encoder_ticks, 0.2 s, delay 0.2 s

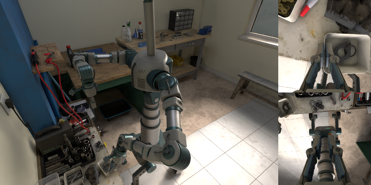R joints 100 19 -81 108 -83 99 -90, 409 -2 326, -1 0 -100, 0 -100 0, 14. L joints 70 60 -108 124 20 -65 104, 427 261 35, 50 5 -86, 24 -97 9, 2. Torso joints 279. Base. Camera 512 778 924, -38 -73 -57, -88 47 -1
3185,2264,1127,3275,1108,3172,1020,14,2842,2728,820,3459,2281,1313,3231,2,279,0,0,2048

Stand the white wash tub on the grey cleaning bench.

3184,2264,1127,3275,1107,3171,1019,14,2913,2762,829,3530,2352,1271,3197,0,280,0,0,2048
